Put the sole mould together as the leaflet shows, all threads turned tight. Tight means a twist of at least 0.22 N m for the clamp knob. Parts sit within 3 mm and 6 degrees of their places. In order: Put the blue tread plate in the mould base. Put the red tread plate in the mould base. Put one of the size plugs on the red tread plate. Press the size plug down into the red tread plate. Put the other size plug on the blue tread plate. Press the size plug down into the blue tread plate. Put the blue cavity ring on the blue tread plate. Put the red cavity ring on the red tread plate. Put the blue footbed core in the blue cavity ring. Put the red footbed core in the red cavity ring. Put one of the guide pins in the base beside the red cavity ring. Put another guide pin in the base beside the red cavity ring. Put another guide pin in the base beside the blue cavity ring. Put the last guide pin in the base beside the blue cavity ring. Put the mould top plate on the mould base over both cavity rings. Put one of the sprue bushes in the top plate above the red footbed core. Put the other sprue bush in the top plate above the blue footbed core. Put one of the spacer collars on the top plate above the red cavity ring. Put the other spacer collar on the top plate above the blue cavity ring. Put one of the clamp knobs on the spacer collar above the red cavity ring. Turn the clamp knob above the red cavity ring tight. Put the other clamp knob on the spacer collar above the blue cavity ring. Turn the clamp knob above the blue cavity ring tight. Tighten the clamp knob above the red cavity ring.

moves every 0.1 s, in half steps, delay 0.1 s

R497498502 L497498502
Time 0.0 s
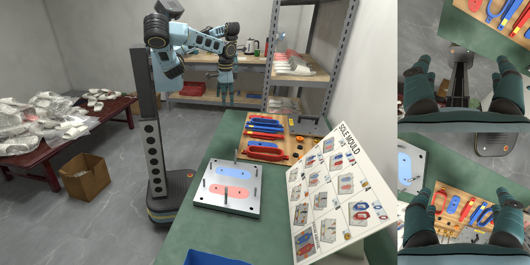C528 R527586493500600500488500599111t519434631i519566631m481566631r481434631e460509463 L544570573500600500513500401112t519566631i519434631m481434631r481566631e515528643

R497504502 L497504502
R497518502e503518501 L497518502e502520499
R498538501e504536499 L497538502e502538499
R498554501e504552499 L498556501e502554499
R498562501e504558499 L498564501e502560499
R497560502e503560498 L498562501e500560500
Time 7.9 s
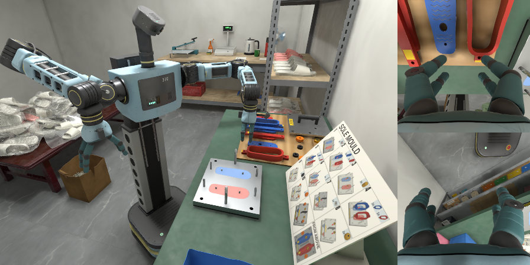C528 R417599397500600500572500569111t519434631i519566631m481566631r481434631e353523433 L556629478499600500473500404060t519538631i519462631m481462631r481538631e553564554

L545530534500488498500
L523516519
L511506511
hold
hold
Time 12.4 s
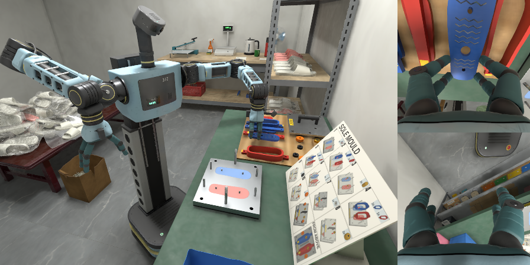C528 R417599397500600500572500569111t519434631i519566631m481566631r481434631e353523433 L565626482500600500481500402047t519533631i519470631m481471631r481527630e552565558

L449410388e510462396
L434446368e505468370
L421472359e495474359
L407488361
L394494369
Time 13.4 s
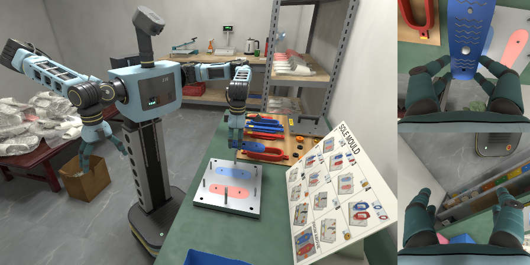C528 R417600397500600500572500569111t519434631i519566631m481566631r481434631e353523433 L531614436500600501482501402047t519533631i519470631m481471631r481527630e547557513

L434606458
L463600477
L483582492
L494554499
hold
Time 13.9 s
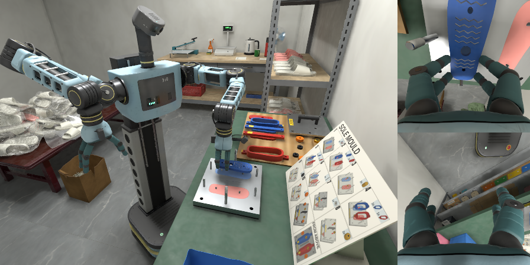C528 R417600397500600500572500569111t519434631i519566631m481566631r481434631e353523433 L520632428499600501482501402047t519533631i519470631m481471631r481527630e540565501

hold
hold
L501500504
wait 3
L501498504
L501498506
L503498506500500498500
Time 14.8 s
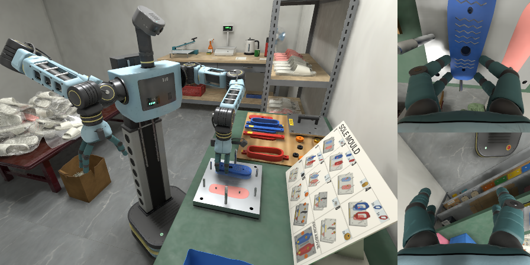C528 R417600397500600500572500569111t519434631i519566631m481566631r481434631e353523433 L520634428500600500482500402047t519533631i519470631m481471631r481527630e540567501

hold
hold
hold
L498498502
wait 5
L498500502500500498500
L498500502499502496500
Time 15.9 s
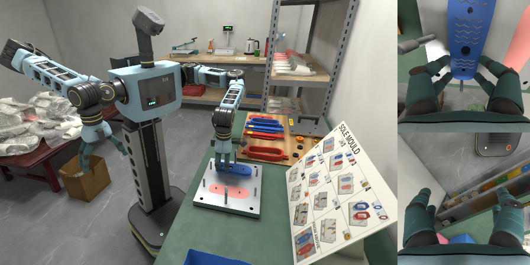C528 R417600397500600500572500569111t519434631i519566631m481566631r481434631e353523433 L520634428500600501482501402047t519533631i519470631m481471631r481527630e541567501

L498502502499504496500
L498502502499504496500
L498504502
L498508502
L499510504
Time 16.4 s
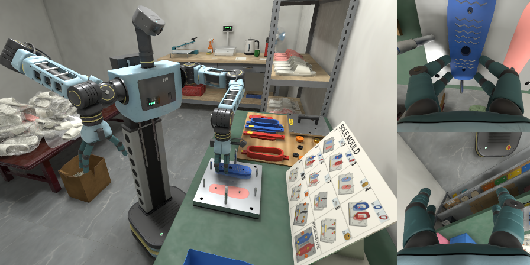C528 R417600397500600500572500569111t519434631i519566631m481566631r481434631e353523433 L520635428502600501480501402047t519533631i519470631m481471631r481527630e540567501

L501512504
L501512504
L500510502
L500510502
L500508502
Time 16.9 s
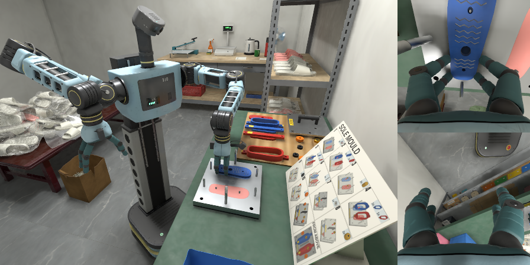C528 R417600397500600500572500569111t519434631i519566631m481566631r481434631e353523433 L520638428502600501480501402047t519533631i519470631m481471631r481527630e540568500

hold
Lt500484496i500525492r500481495
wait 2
Lt500492499i500513497m500512497r500490498
L501500504t500500501i500501500m500501500r500501500
Lt500502500i500498500m500498500r500502500
L498496502t500504500i500496500m500496500r500504500
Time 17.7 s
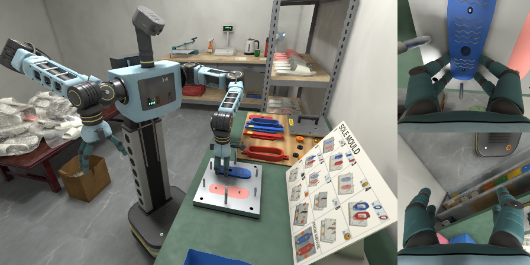C528 R417600397500600500572500569111t519434631i519566631m481566631r481434631e353523433 L520639428502600500480501402049t519534631i519469631m481470631r481528630e540569500

L498490502t500505500i500493500m500492500r500509500
L498482502t500505500i500493500m500491500r500511501
L500478502t500501500i500495500m500495500r500508501
L501478504t500499500i500498500r500503500
hold
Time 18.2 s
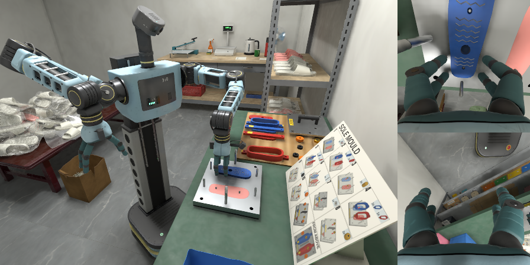C528 R417600397500600500572500569111t519434631i519566631m481566631r481434631e353523433 L519637428502600501480501402062t519540631i519462631m481462631r481538631e540568500

hold
L500496502
hold
hold
hold
L501474504t500497500i500504500m500504500r500496500
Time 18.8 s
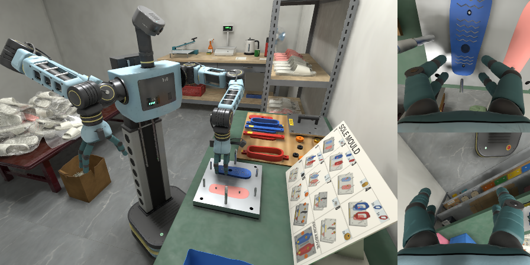C528 R417600397500600500572500569111t519434631i519566631m481566631r481434631e353523433 L520635428502600501480501402060t519539631i519462631m481462631r481538631e540567501

L503446510500496500500t500492499i500513499m500513499r500487499
L512408529500486500500t500496500i500506500m500506500r500494500
L523386551500470500500t500501500i500498500m500499500r500502500e529440553
L540390587500448500500r500506501
L556412618498430500500i500495500
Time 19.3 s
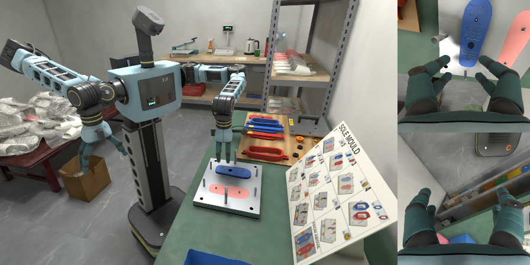C528 R417600397500600500572500569111t519434631i519566631m481566631r481434631e353523433 L522621433503600500489501401051t519535631i519467631m481467631r481533631e542561504

L569446642498416500500
L575474655498408502500
L576490661500404502500
L576498663500402502500
L578500661502402502500
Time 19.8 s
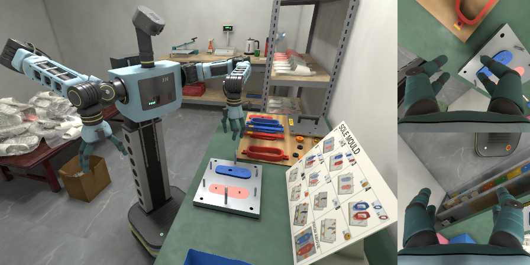C528 R417600397500600500572500569111t519434631i519566631m481566631r481434631e353523433 L535612460502600499545498411056t519536631i519464631m481464631r481536631e552556532

L580502661502402502500
L584502658502402502500
L586502658500400502500
L589500654500400500500
L593500653502400500500
